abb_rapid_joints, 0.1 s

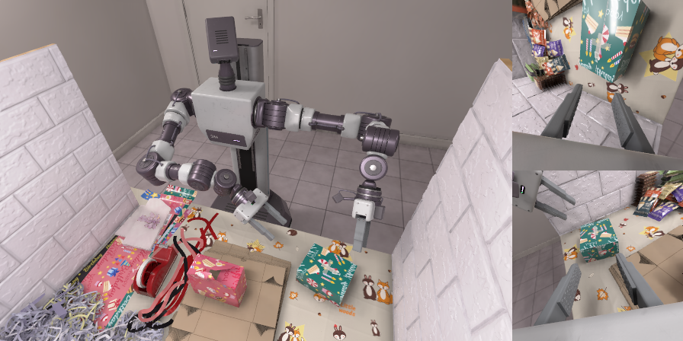R joints 74 -5 -76 90 -36 -26 -96, 480 339 114, 25 87 -43, 96 -28 0, 60. L joints 117 93 -93 101 -74 -4 -10, 480 575 131, 63 4 -77, -75 29 -60, 50. Torso joints 475. Camera 953 473 789, -70 -29 -66, -34 94 -5
T_ROB_R: MoveAbsJ [74.5,-5.1,-75.9,90.1,-36.3,-25.5,-95.8], vmax, fine, tool0;
T_ROB_R: g_MoveTo 60.5;
T_ROB_L: MoveAbsJ [116.9,93.3,-93.5,100.9,-74.4,-4.5,-9.8], vmax, fine, tool0;
T_ROB_L: g_MoveTo 50.2;
Set_torso [475.4];

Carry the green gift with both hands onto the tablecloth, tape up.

Stop;
